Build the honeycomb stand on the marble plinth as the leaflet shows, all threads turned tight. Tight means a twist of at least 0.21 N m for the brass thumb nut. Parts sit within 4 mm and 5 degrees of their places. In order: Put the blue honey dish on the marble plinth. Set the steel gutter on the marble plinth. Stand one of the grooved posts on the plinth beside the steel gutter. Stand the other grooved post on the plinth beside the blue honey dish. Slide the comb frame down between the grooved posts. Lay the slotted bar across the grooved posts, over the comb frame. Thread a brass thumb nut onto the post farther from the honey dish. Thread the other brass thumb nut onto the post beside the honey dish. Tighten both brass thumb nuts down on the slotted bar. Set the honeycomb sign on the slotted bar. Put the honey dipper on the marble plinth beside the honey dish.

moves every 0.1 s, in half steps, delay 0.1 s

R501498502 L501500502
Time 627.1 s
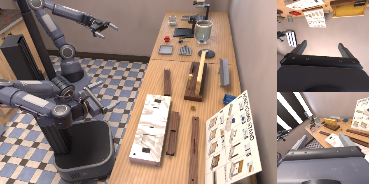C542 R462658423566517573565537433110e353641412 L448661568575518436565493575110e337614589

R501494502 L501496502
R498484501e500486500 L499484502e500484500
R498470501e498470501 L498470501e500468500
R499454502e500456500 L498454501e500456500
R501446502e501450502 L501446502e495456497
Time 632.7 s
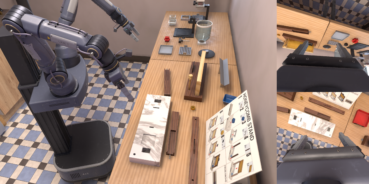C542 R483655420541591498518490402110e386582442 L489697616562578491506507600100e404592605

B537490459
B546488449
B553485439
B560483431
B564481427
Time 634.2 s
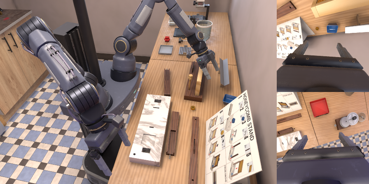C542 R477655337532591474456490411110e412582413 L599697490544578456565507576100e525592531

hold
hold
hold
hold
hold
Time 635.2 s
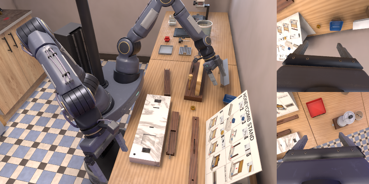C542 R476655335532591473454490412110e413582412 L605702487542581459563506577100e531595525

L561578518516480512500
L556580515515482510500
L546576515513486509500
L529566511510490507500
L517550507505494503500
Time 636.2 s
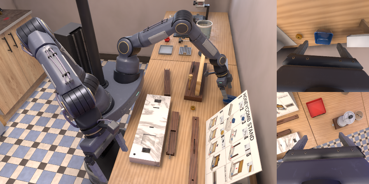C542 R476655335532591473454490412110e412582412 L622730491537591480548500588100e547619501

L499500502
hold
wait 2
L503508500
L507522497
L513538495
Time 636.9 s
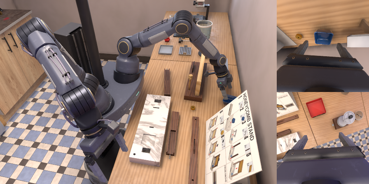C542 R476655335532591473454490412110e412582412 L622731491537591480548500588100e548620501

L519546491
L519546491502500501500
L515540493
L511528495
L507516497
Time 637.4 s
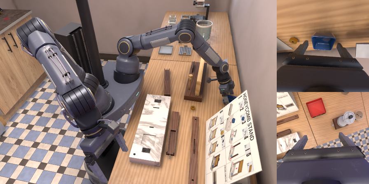C542 R476655335532591473454490412110e412582412 L627742488536591480548500588100e552631499

L503508500
hold
L499500502
L499498502498500499472
hold
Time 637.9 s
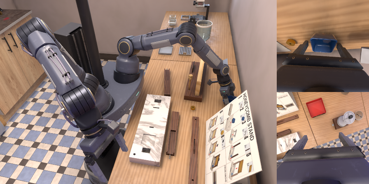C542 R476655335532591473454490412110e412582412 L628744488536591480548500588100e553633498

hold
hold
hold
hold
hold
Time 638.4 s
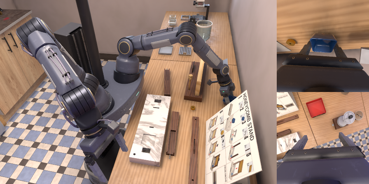C542 R476655335532591473454490412110e412582412 L628744488537591480548500588074e554633499

L497498500500500500496
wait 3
L499490502
L499480502
L497466500
L491458496500502500500
L470458484500508500500
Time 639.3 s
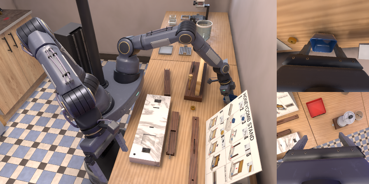C542 R476655335531591473454490412110e412582412 L627740488537591480548500588074e551629498

L449466471500514500500
L427476458500520500500
L412482451500526500500
L404486445500528500500
L402488445500530500500
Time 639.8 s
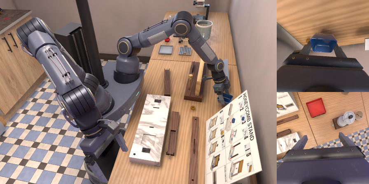C542 R476655335531591473454490412110e412582412 L611733478533591474562500579074e545616501

L399490441499530502500
L398490440499530502500
L398490443500528500500
L398492443500528500500
L398492443499530502500
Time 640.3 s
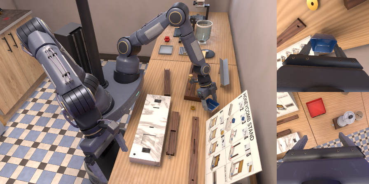C542 R476655335532591473454490412110e413582412 L586731463526591467579499561074e540608504

L398490443499530502500
L400490444500530500500
L400492444500530500500
L400492444499528502500
L397490445499528502500
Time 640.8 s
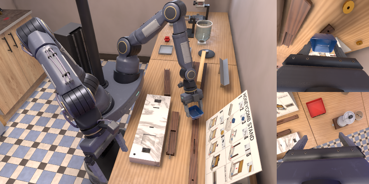C542 R476655335532591473454490412110e413582412 L560729448516591461593500537074e536605500

L397490445500530500500
L400490447500530500500
L400490444499530502500
L397490445499528502500
L399490446500528500500
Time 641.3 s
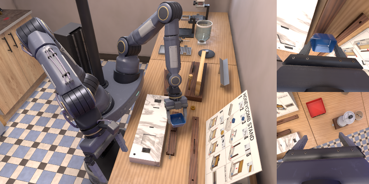C542 R476655334532591473454490412110e413582412 L537727435506591459599500515074e530603492

L400490447500528500500
L402490445498530499500
L402492448497528500500
L415498455499524502500
L432508464500520500500
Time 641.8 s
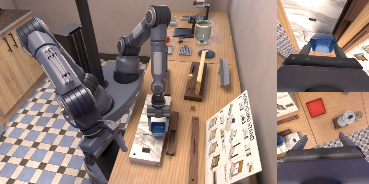C542 R476655334532591473454490412110e413582412 L511725420495591458599500489074e516601479

L455516478500514500500
L472518488499508502500
L488514496
L496510499
hold
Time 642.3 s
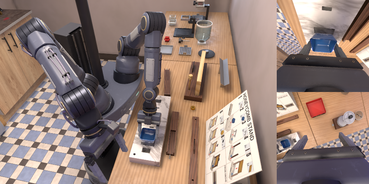C542 R476655334532591473454490412110e413582412 L500729414490591459598501478074e512605471

hold
hold
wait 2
L499500504
L499502504498500499500
L499506504
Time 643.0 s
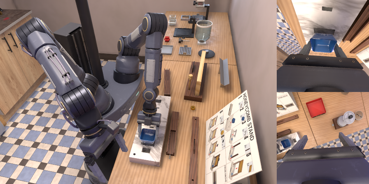C542 R476655334532591473454490412110e413582412 L500730414490590458598501479074e514606471

L501508506
L501508506
L499508504
L500510503498500499500
L500512503
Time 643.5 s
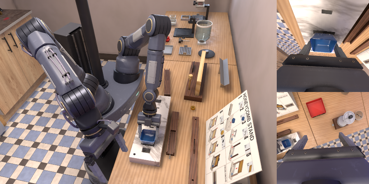C542 R476655334532591473454490412110e413582412 L500732415490590458598500479074e517608471

L499512502
L499508502
L499506502
L500504503
L500504503
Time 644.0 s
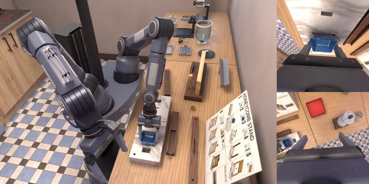C542 R476655334532591473454490412110e413582412 L500735415491590458598500479074e520611471

hold
hold
L499502504500502500519
L499500504
hold
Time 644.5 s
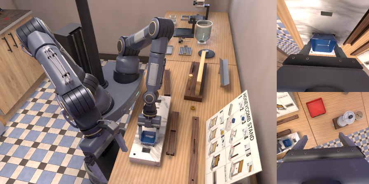C542 R476655334532591473454490412110e413582412 L500735415490590458598500478074e520611471

hold
L500498503
hold
hold
hold
R511504512500494500468 L499492504
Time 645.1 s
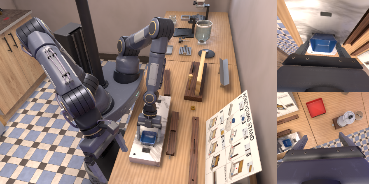C542 R476655334532591473454490412110e413582412 L500735415490590458597500478093e520611471

R525512523501488498500 L500482510
R547524538501480498500 L502468518
R566534549503472500500 L505456523
R577540557503468500500 L509450529
R584544562504464498500 L516448536500498500500
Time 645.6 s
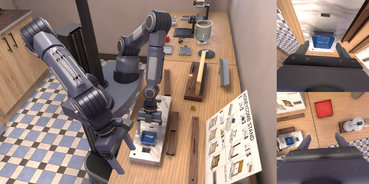C542 R489662343536591482472492404078e419581410 L502726419490590458598500478093e516603477

R586546565504462498500 L527448548
R586546565502462497500 L542450559500500500500
R588546567502462497500 L556452569
R586546565504464498500 L562454575
R586546563504470498500 L564454579500502500500e505466587
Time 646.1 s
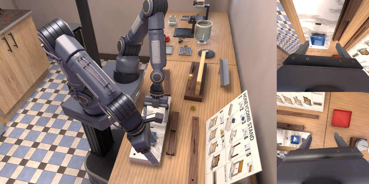C542 R509673358541591496502495400078e432582407 L512715432490590458598500478093e514593490

R582544560502478497500 L564454579e501470586
R574538555501486498500 L568454580e491472582
R559530544501492498500 L567454579e484476575
R541520532 L568454580500500500500e481480572
R523512519 L568452580
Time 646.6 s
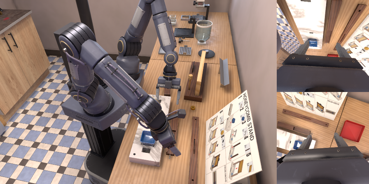C542 R528684371542591504517497401078e449585404 L529703452490590458597500477093e513585512

R510504510 L567454579500502500500
L565454578
L568454577
L566454576
L567454579
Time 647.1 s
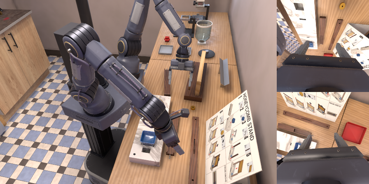C542 R530685373542591504517497401078e452586404 L548690474489590457597500476093e508582530

L567454579500502500500
L567454579
L565454578
L567454579498500499500
L566454576
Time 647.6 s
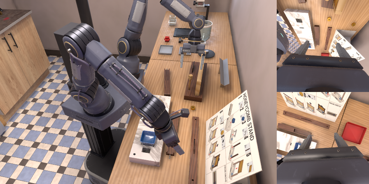C542 R530685373542591504517497401078e451586404 L564679492489590457597500476093e508583535

L566454576
L563456574500502500500
L556460569
L546468557
L531478536
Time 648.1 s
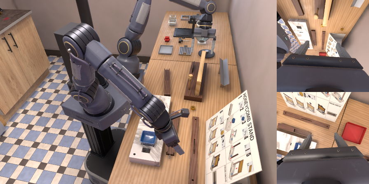C542 R531685373542591504517497401078e451586404 L581668512489589457597500475093e515586536

L518486520
L506492509
L502496504
L499498502
hold
hold
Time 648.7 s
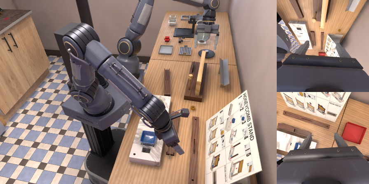C542 R530685373542591504517497401078e451586404 L584666515489589457597500475093e517587535

B501502503
B502509513
B505520528
B508531543
B510539556
B511546567
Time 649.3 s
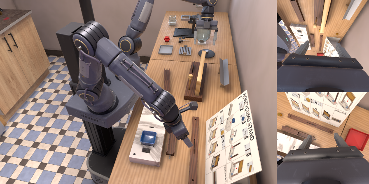C542 R543685384542590508524497403078e462586410 L586666530492590456598500482093e518587546

B511550573
B512553575
B512554576
B511552574
B510547568
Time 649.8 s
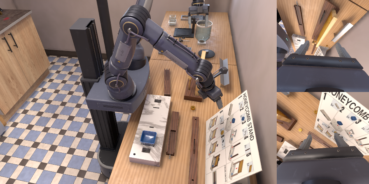C542 R585685441538591519550497413078e503586446 L586666593504589455600500510093e515587592

B509539557
B508530545
B506521531
B503511516
R498500496
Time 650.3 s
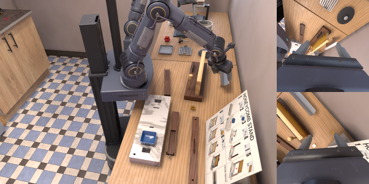C542 R602685478534591524563497423078e517586465 L578666628512589456597500526093e509587612

hold
hold
hold
hold
hold
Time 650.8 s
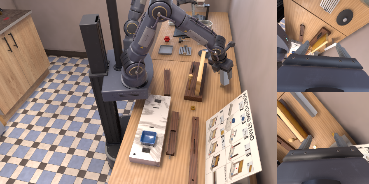C542 R602685480534591525564497423078e518586467 L577666629512589457596500527093e509587613

hold
R503506512500496500500
R512514530502490499500
R522524552502484499500
R530532565502478499500
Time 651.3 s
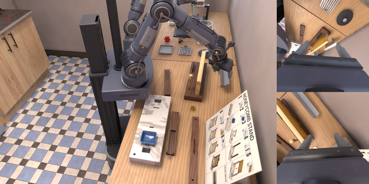C542 R605688485533590528569497427078e523588468 L577666629512589457596500527093e509587613

R535540581503474501500
R539544590503472501500
R539544594504470498500
R540546596504468498500
R542546595504468498500
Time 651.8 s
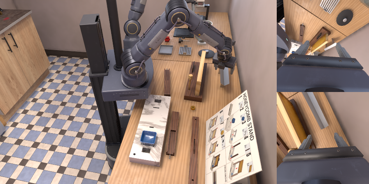C542 R614698506525590536583499445078e536595474 L577666629512589457596500527093e509587613

R541546594504470500500
R539546594504470500500
R536544589504472498500
R534538579504474498500
R528532566504478498500
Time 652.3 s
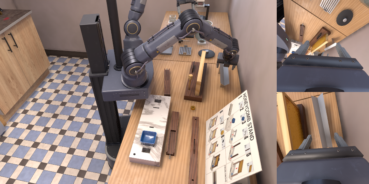C542 R625710530514589544595500469078e553612484 L577666629512589457596500527093e509587613

R517520543502486499500
R509510524502492499500
R504502509
R500502504
hold
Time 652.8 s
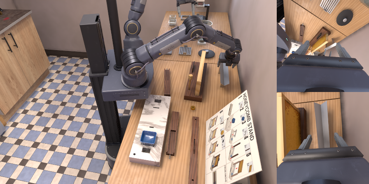C542 R628715538510588546598500478078e559622490 L577666630512589457596500527093e509587613

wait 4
R498498496
R500498496
hold
R498498496
hold
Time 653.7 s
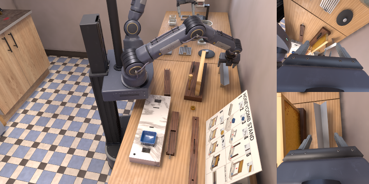C542 R629715538510588546598500478078e559622490 L577666630512589457596500527093e509587613

hold
R498508505500498500500
R499520512
R501536522
R503544525
R503544525
